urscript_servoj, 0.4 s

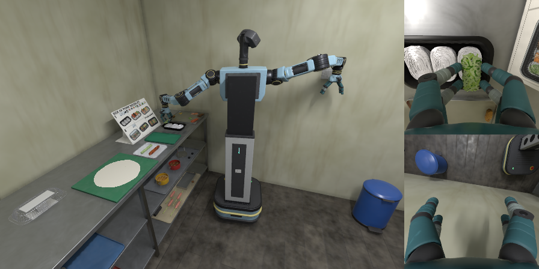R joints 47 124 -62 85 -66 83 55, 214 -671 1134, 0 0 -100, 0 100 0, 112, tips 19 -66 131, 19 66 131, -19 66 131, -19 -66 131. L joints -43 46 54 74 -119 83 32, 149 687 869, 1 0 -100, 17 98 0, 31, tips 19 23 130, 19 -24 130, -19 -24 130, -19 23 131. Torso joints 790. Base. Camera -1449 -35 1576, 87 21 -45, 21 -98 -5
servoj([0.8191, 2.1721, -1.0835, 1.4851, -1.1576, 1.4500, 0.9606]) # right
rq_move(0) # right
set_thumb([0.019, -0.066, 0.131]) # right
set_index([0.019, 0.066, 0.131]) # right
set_middle([-0.019, 0.066, 0.131]) # right
set_ring([-0.019, -0.066, 0.131]) # right
servoj([-0.7561, 0.8008, 0.9364, 1.2999, -2.0833, 1.4405, 0.5668]) # left
rq_move(185) # left
set_thumb([0.019, 0.023, 0.130]) # left
set_index([0.019, -0.024, 0.130]) # left
set_middle([-0.019, -0.024, 0.130]) # left
set_ring([-0.019, 0.023, 0.131]) # left
set_torso([0.790])
set_base([0.000, 0.000, 0.0000])

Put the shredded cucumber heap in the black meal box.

servoj([-0.7036, 0.8030, 0.8565, 1.2241, -2.0931, 1.3726, 0.5458]) # left
rq_move(218) # left
set_thumb([0.019, 0.017, 0.129]) # left
set_index([0.019, -0.012, 0.127]) # left
set_middle([-0.019, -0.012, 0.127]) # left
set_ring([-0.019, 0.012, 0.127]) # left
set_base([0.000, 0.000, -0.0004])
